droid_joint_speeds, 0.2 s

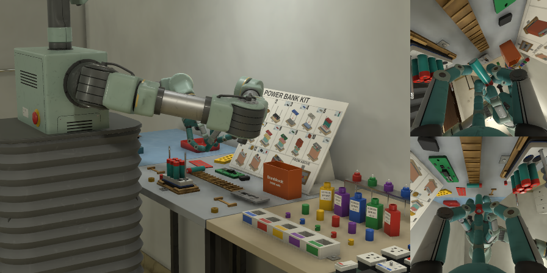R joints 74 37 -75 99 -93 69 63, 504 -21 149, -3 72 -69, -87 32 38, 15, tips 0 -15 146, 14 8 146, -13 7 146. L joints 69 36 -71 102 -103 70 39, 496 11 126, 0 -71 -71, 100 1 0, 30, tips 0 25 147, 18 -12 146, -19 -11 146. Torso joints 338. Base. Camera -588 -1786 577, 50 84 -20, 86 -51 -1

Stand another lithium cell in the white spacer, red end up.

[0.00, 0.00, 0.00, 0.00, 0.00, 0.00, 0.00, 1.00, 0.000, 0.000, 0.000, 0.000, 0.000, 0.000, 0.000, 0.000, 0.000, 0.01, 0.02, 0.01, 0.00, 0.02, 0.02, -0.01, 0.77, 0.000, 0.000, 0.000, 0.000, 0.000, 0.000, 0.000, 0.000, 0.000, 0.000, 0.000, 0.000, 0.00]
